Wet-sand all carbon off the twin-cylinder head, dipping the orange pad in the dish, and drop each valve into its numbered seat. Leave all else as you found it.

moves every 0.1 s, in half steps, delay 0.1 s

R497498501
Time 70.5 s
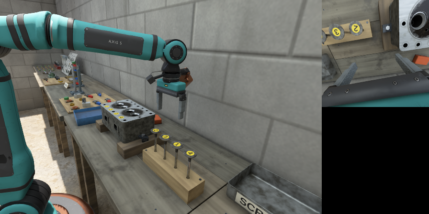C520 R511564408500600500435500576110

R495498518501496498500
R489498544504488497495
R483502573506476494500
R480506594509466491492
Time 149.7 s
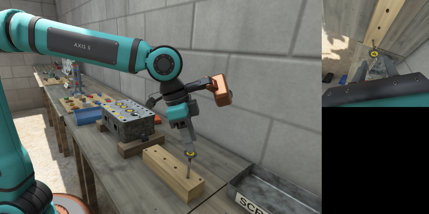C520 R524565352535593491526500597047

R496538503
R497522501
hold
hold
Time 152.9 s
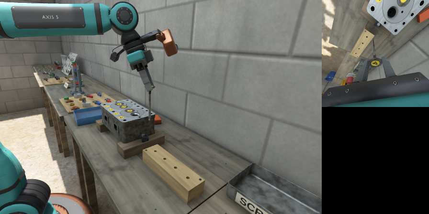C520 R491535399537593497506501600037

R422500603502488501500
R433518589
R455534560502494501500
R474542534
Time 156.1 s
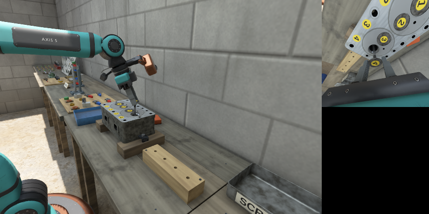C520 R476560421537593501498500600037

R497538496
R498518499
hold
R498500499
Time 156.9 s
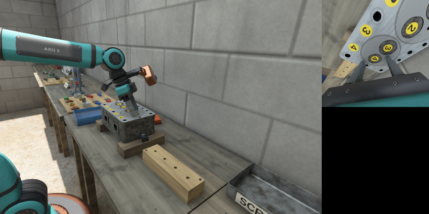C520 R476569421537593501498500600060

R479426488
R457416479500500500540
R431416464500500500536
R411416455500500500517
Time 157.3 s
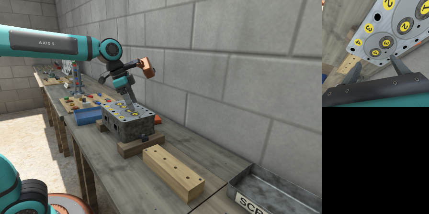C520 R473559419538593501498500600093

R398422448
R397430447
R412444453
R431460464
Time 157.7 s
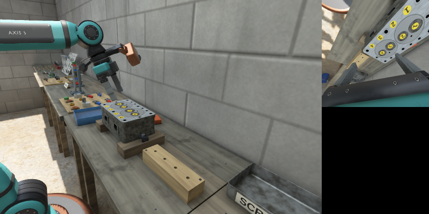C520 R458546412538593501498500600110

R460476478
R481490489
hold
hold
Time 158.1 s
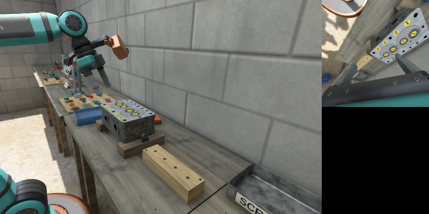C520 R449541407538593501498500600110

hold
R500498500
hold
hold
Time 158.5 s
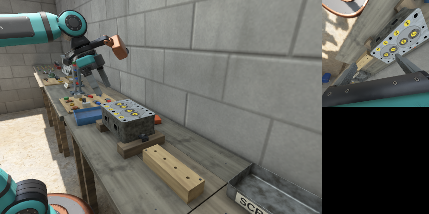C520 R449541407538593501498500600110

R502498501
hold
hold
hold
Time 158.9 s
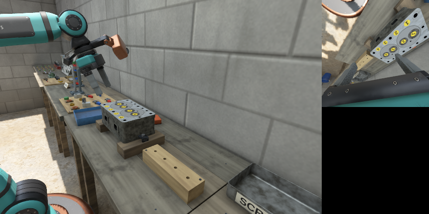C520 R449541407538593501498500600110

hold
hold
hold
hold
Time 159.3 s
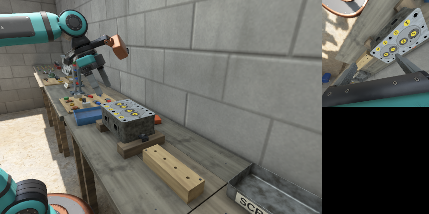C520 R449541407538593501498500600110

hold
hold
hold
hold
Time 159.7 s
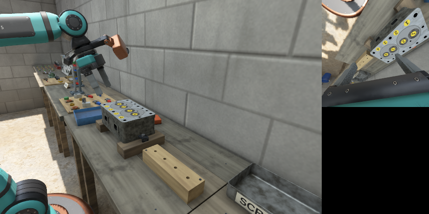C520 R449541407538593501498500600110

hold
hold
hold
hold
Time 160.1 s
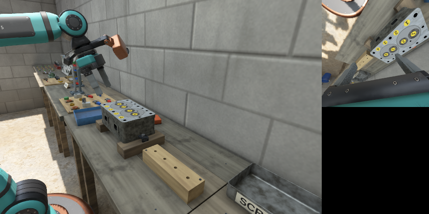C520 R449541407538593501498500600110

hold
hold
hold
hold
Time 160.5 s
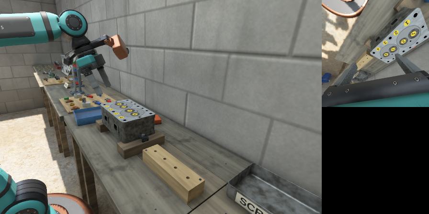C520 R449541407538593501498500600110

done
